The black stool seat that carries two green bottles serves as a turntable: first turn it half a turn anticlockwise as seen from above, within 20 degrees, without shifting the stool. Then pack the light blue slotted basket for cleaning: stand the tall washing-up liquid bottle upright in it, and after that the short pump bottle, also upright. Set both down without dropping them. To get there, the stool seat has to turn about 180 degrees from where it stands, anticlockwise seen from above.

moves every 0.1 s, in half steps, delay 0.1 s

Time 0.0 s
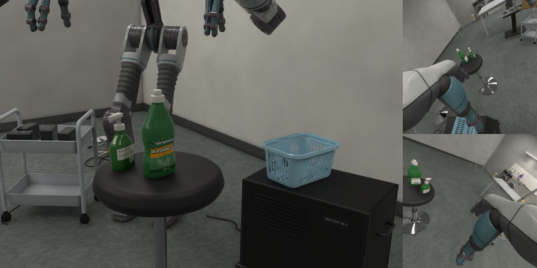C516 R393522607500600501469500405119t521486652i530630654m506630655e311499698 L514527643500600500531500595119t521513652i530370654m506370654e571523756

hold
L499506487500498500500t500497501i500503501m500504500
R500500500 L496514465501494503500t500493501i500507501m500507500
L492526438503490503500t500490501i500510501m500510500
L490536413504486506500t500489500i500510500m500511500
L490542398504484506500t500490500i500510500m500511500
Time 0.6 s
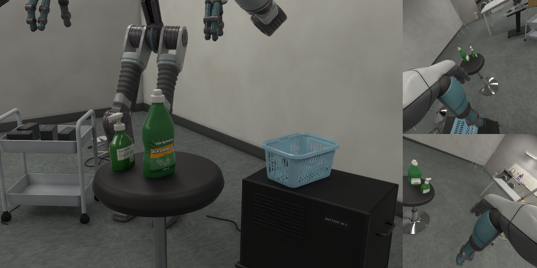C516 R393522607500600500469500405119t521486652i530630654m506630655e311499698 L512533630497600502524498597099t522501653i530383655m506382654e571525746

L488544392504484506500t500490500i500510500m500511500
L488542392504484506500t500489500i500510500m500511500
L487542394504484506500t500494500i500503500m500505500e466522413
L488544392501482507500t500495500i500504500m500505500e459526419
L486544391501482507500i500501500m500501500e457524420
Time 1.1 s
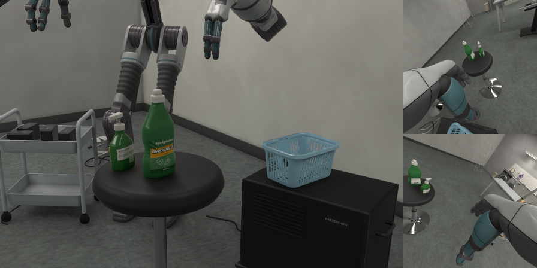C516 R393522607500600500469500405119t521486652i530630654m506630655e311499698 L509544603491599506510495599076t522490653i530393655m506394654e565529723

L488544392501482507500t500488500i500508500m500504500e454520421
L488542392502482505500t500499500i500501500m500501500
L487544394502482505500t500496500i500502500m500502500
L486544393501484507500t500504500i500498500m500499500
L488544392501484507500t500503500
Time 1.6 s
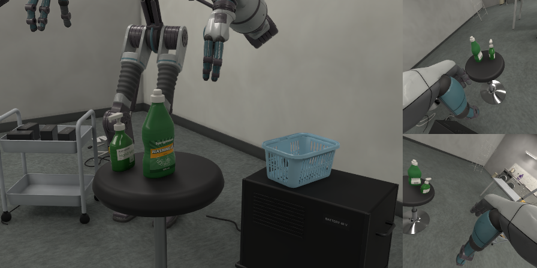C516 R393522607500600500469500405119t521486652i530630654m506630655e311499698 L506555577484598509496491599070t522486653i530396655m506396655e553532703

L488544392502482505500
L488544392502482505500
L486544393502482505500
L487544394501482507500m500501500
L488544392501482507500
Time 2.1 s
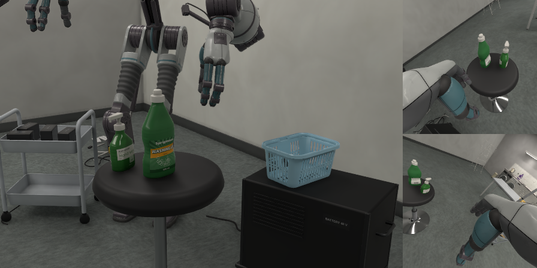C516 R393522607500600500469500405119t521486652i530630654m506630655e311499698 L503566551477597510482485597072t521488653i530396655m506395654e537532682

L488544392502482505500
L486544391502482505500
L488550399500482504500
L491564411502482505500
L493574440502482505500
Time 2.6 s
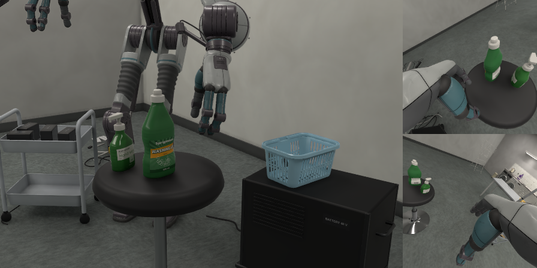C516 R393522607500600500469500405119t521486652i530630654m506630655e311499698 L500580526470595511469480593072t521488653i530395655m506396655e519524661

L498576471500484504500
L499568493499490502500
L501550498
L498536499498498499500
L499536502
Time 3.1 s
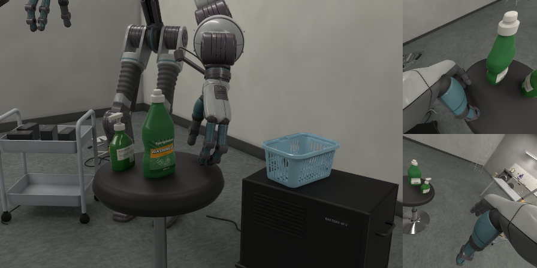C516 R393522607500600500469500405119t521486652i530630654m506630655e311499698 L499593524468594510464479591072t521488653i530395655m506396655e512522657

L499526502
L501520503m500498501
hold
Lm499495502
Lm499494502
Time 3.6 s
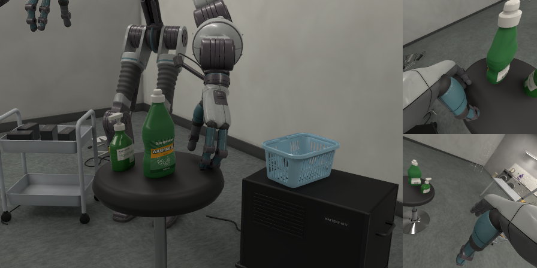C516 R393522607500600500469500405119t521486652i530630654m506630655e311500698 L499594524469595508464481591070t521488653i530395655m506400653e512522657

L499514506m499493503
L498512514m499492503
L498510525504498502500m499492503
L496512540m499493502
L493514551504496502500m498494502
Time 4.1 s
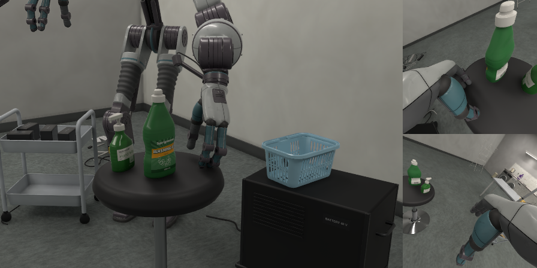C516 R393522607500600501469501405119t521486652i530630654m506630655e311500698 L499593529470595507463482591073t521488653i530395655m506395655e514526662

L483514563505494504500
L474514569505494504500
L461516575505494502500
L451518572505494502500m499498501
L440518568507494503500m499499501
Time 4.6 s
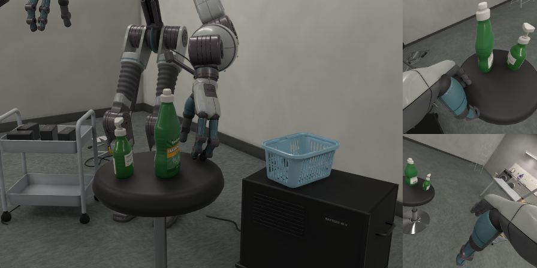C516 R393522607500600500469500405119t521486652i530630654m506630655e311500698 L490593545469595504457483589074t521488653i530395655m505393655e517538678

L430516559507494503500m499499501
L422516549507494503500m499500501
L418516538505494504500
L414516526505494504500m500500501
L413516514505494504500
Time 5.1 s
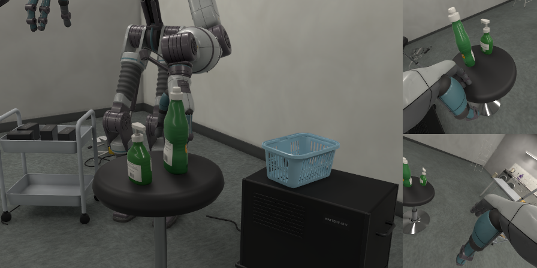C516 R393522607500600500469500405119t521486652i530630654m506630655e311500698 L472593554469595503453482586072t521488653i530395655m505396655e509545686

L412514501505494502500m500499501
L413514490505492502500e441498474
L416514478505492502500m499497501
L418514468505494504500
L424512458503494503500
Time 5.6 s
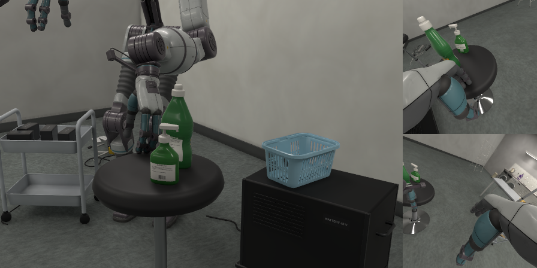C516 R393522607500600500469500405119t521486652i530630654m506630655e311500698 L453594550469595502448481583071t521488653i530395655m505398654e495544679

L431512448503494503500m500495502
L439512440503494503500m500494502e447456436
L448512434503494503500m500493502e465444426
L462512431502494501500m500492502e469442427
L475512432502494501500m500491502e461444435
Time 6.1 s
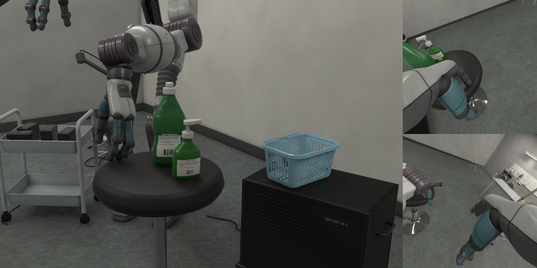C516 R393522607500600500469500405119t521486652i530630654m506630655e311499698 L438594533468595501444480580070t521488653i530395655m506400654e483533663

L484510441501494503500e460450446
L491510450m500489502
L498510464501496503500m499488502
L501510477
L503512488m499488502
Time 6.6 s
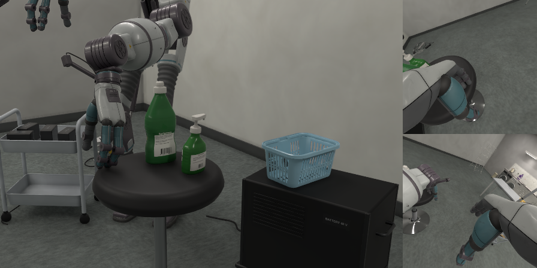C516 R393522607500600500469500405119t521486652i530630654m506630655e311500698 L436594523467595500442480579072t521488653i530395655m507397654e475522653

hold
Lm498488501
hold
hold
L506510501t500501500m498489501
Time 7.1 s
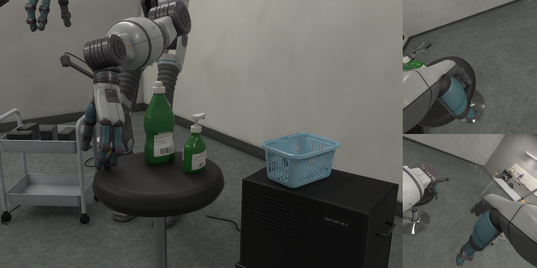C516 R393522607500600500469500405119t521486652i530630654m506630655e311500698 L435593523467595500442480579073t521488653i530395655m506395654e475522652

L506492501t500504500i500496500m498485501
L506470501t500507500i500493500m498482500
L506436501502500501500m498486500
L510408502501500498500m500502500
L525398507499504493500m501510500
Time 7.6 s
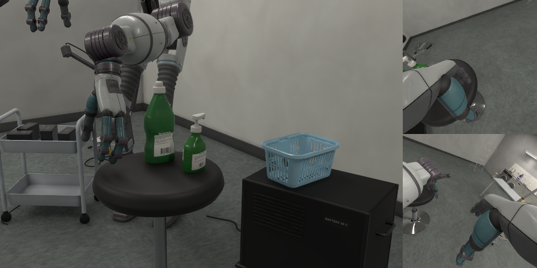C516 R393522607500600501469501405119t521486652i530630654m506630655e311500698 L437582523468595500441480578091t521495653i530389655m504378655e478523653

L542404510499506487500
L553410508501508483500
L554410506501508483500m501502500
L558410508501508483500e551486489
L557410510499508482500
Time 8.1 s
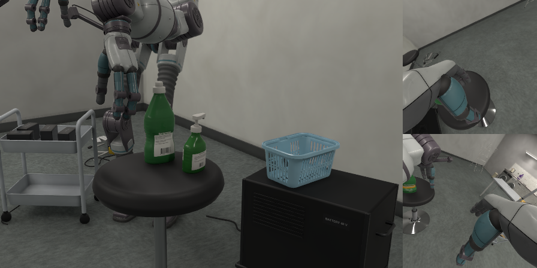C516 R393522607500600501469501405119t521486652i530630654m506630655e311500698 L451557525482598500444490582087t521495653i530389655m506388655e488522652

L561412509499508482500
L563418510501508483500
L574432511501508483500
L579450513501508483500
L571474512500508485500
